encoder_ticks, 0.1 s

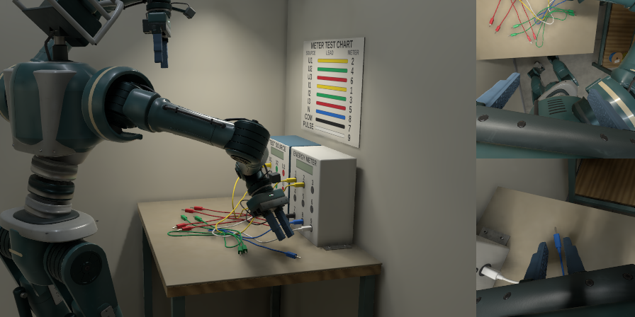R joints 56 69 -85 107 43 -99 139, 371 -475 58, -5 -64 -77, -100 8 0, 26. L joints 143 -4 -88 76 -33 92 -144, 257 -132 507, -8 -12 -99, -76 -63 14, 110. Torso joints 481. Base. Camera -770 -1243 520, 76 62 -19, 63 -77 1
2686,2828,1084,3260,2536,927,3632,26,3671,1999,1045,2910,1671,3098,408,110,481,0,0,2048

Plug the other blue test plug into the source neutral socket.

2672,2825,1079,3243,2526,949,3633,26,3671,1999,1045,2910,1671,3098,408,110,481,0,0,2048
